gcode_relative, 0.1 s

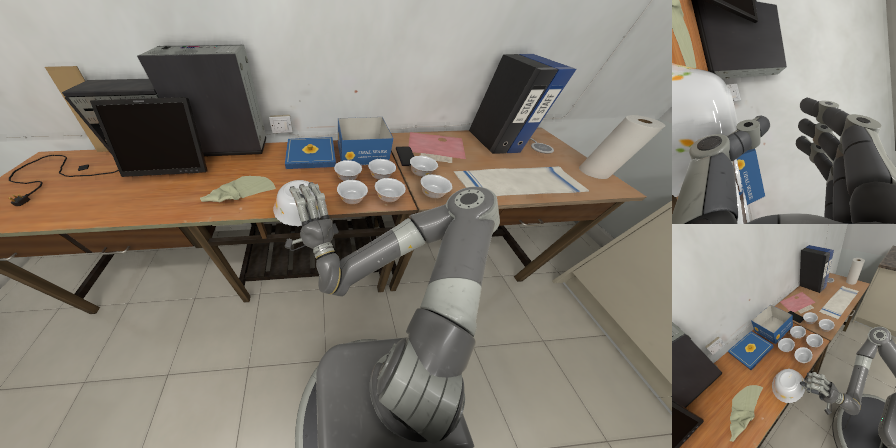R 569 207 893, 86 29 42, -37 -21 91, 38, tips 0 -32 176, 30 29 178, 0 30 178, -30 30 178. Base. Head -5 48. Camera 19 149 1361, 67 -6 -74, -9 -100 0

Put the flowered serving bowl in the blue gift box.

G91 G1 X-10.8 Y-2.0 Z-13.9 A0.2 B-3.8 C-2.3 S38.6
